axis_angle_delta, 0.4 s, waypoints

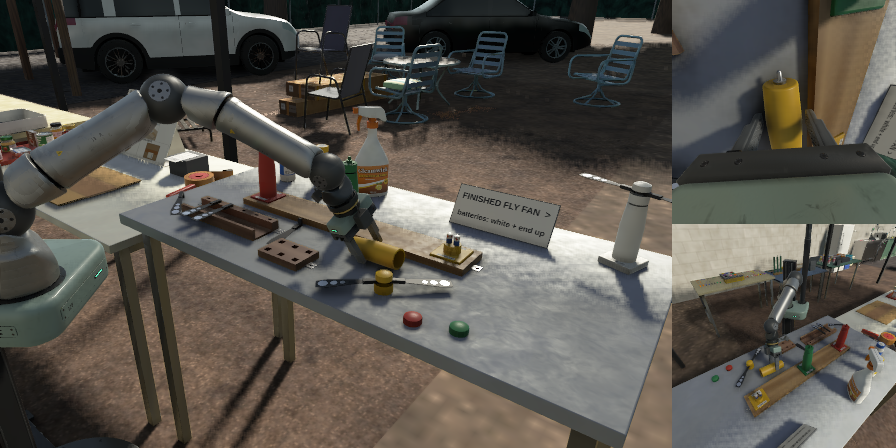R 766 134 30, 43 18 -89, 59 69 42, 58. Base. Camera 684 -920 566, 1 91 -41, 100 -1 0

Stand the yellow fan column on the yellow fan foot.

position: 0.0 0.0 0.0; rotation: 0.23 -0.82 -0.53 0.1; gripper: 3.3
base: 0.0 0.0 0.0
